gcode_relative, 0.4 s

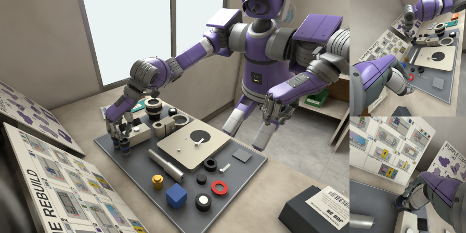R 704 -135 100, 0 0 -100, 97 -26 0, 7, tips 16 35 124, 24 57 125, 6 56 125, -10 40 66. L 446 240 216, 0 0 -100, -76 65 0, 12, tips 15 -28 125, 15 -66 126, 7 -44 74, -10 -40 66. Base. Camera 932 361 514, -58 -60 -55, -72 69 -1

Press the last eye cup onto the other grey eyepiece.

T1 G91 G1 X0.0 Y0.0 Z-2.0 A0.0 B0.0 C0.0 S1.1
T1 M100 (thumb) -0.3 4.1 -1.1
T1 M100 (index) -0.2 -3.0 -1.1
T1 M100 (middle) 0.0 -2.3 -1.2
T1 M100 (ring) 0.0 0.0 -1.1
